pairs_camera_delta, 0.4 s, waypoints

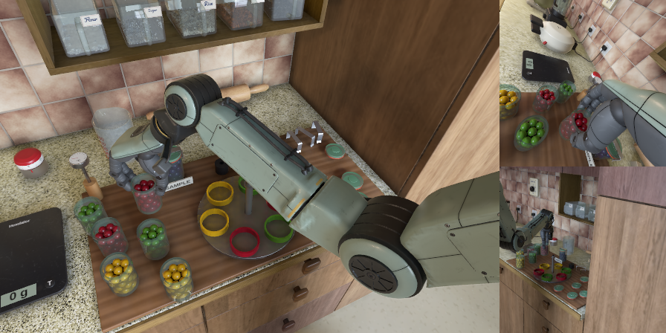R -219 38 679, -4 69 73, -95 -25 19, 46, tips 20 23 148, 31 88 150, 8 87 149, -13 50 70. Base. Camera 654, 4 -69 -73

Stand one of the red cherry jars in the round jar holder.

position x=+62 y=-66 z=-29 rotation rx=-0.1 ry=+0.6 rz=+0.5 grip=-15 thumb thumb_x=+2 thumb_y=+25 thumb_z=-5 index index_x=-2 index_y=-14 index_z=-3 middle middle_x=+0 middle_y=-11 middle_z=-3 ring ring_x=-1 ring_y=+1 ring_z=-2 | base forward=+0 left=+0 turn_left=+0.0
